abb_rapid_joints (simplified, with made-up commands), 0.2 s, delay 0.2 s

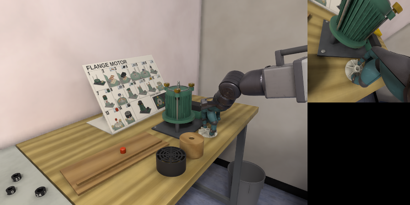R joints 11 76 48 -25 -46 43, 646 -155 837, 0 0 -100, 76 -65 0, 20, tips 15 21 122, 15 74 123, 7 37 87, -9 32 78, -18 32 70. Torso joints 667. Base. Camera 387 511 1194, 58 -74 -33, -80 -60 -4
MoveAbsJ [10.7,75.8,48.2,-24.7,-45.8,42.6], v10, fine, tool0;
g_MoveTo 19.5;
Set_thumb [14.9,20.9,122.0];
Set_index [15.1,74.2,123.3];
Set_middle [6.5,36.7,86.5];
Set_ring [-8.8,31.6,78.4];
Set_little [-18.3,32.1,70.4];
Set_torso [667.2];
Set_base [0.0,0.0,0.0];

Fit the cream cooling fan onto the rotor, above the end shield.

MoveAbsJ [10.7,75.7,48.6,-24.8,-45.7,42.7], v10, fine, tool0;
g_MoveTo 10.9;
Set_thumb [14.9,25.0,121.9];
Set_index [15.1,63.3,122.3];
Set_ring [-9.2,31.7,77.8];
Set_little [-18.1,32.3,70.0];
Set_base [0.2,0.0,0.0];
